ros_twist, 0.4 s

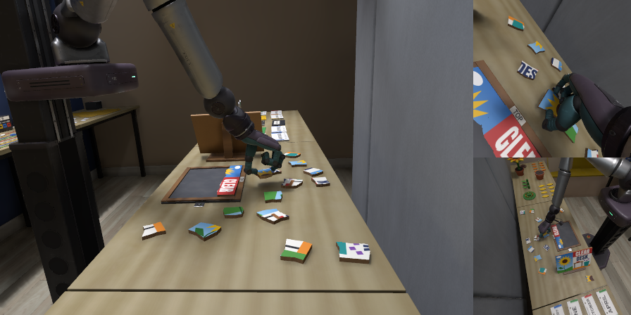R 543 -42 32, 0 1 -100, 90 43 0, 24, tips 16 20 107, 16 73 108, 6 44 65, -10 41 58, -21 40 53. Base. Camera 579 -870 319, -13 95 -27, 99 11 -7

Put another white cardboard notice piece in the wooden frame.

twist: {linear: {x: -0.200, y: 0.171, z: 0.000}, angular: {x: -0.01, y: 0.01, z: -0.39}}
gripper: {position: 0.009}
thumb: {thumb_x: 0.000, thumb_y: 0.000, thumb_z: 0.000}
index: {index_x: 0.000, index_y: 0.000, index_z: 0.000}
middle: {middle_x: 0.000, middle_y: 0.003, middle_z: -0.001}
ring: {ring_x: 0.000, ring_y: 0.000, ring_z: 0.000}
little: {little_x: -0.001, little_y: 0.002, little_z: -0.003}
cmd_vel: {linear: {x: 0.000, y: 0.000}, angular: {z: 0.000}}
